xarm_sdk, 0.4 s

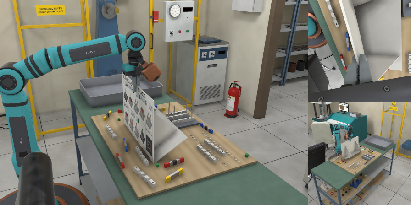R 489 284 296, 0 0 -100, 68 73 0, 3. Base. Camera 1065 -829 758, -37 84 -39, 92 40 1
arm.set_servo_cartesian([488.9, 284.4, 295.6, 179.9, 0.1, 136.9])
arm.set_gripper_position(21)
base.move(0.0, 0.0, 0.0)

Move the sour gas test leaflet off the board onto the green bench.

arm.set_servo_cartesian([494.4, 280.6, 340.4, 180.3, 0.0, 137.9])
arm.set_gripper_position(0)
base.move(0.1, -0.1, 0.0)
